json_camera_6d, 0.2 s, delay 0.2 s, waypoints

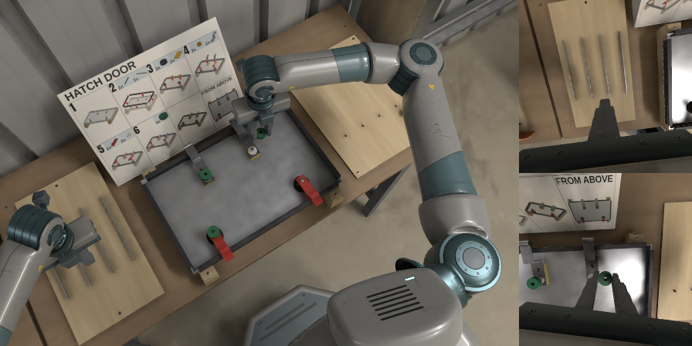R 3 -104 1192, 0 37 93, 93 -34 13, 28. L -385 192 1035, 0 37 93, 85 -50 20, 0. Base. Camera 1169, 0 -37 -93
{"right": {"position": [0.003, -0.104, 1.192], "rotation": [-0.359, -0.868, 0.344, 0.933, -0.335, 0.128], "gripper": 0.028}, "left": {"position": [-0.385, 0.192, 1.035], "rotation": [-0.533, -0.785, 0.315, 0.846, -0.495, 0.198], "gripper": 0.000}, "base": [0.000, 0.000, 0.000]}

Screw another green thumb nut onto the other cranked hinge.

{"right": {"position": [-0.020, -0.072, 1.192], "rotation": [-0.523, -0.792, 0.315, 0.852, -0.488, 0.188], "gripper": 0.000}, "left": {"position": [-0.385, 0.191, 1.035], "rotation": [-0.539, -0.783, 0.311, 0.842, -0.502, 0.196], "gripper": 0.000}, "base": [0.000, 0.000, 0.000]}
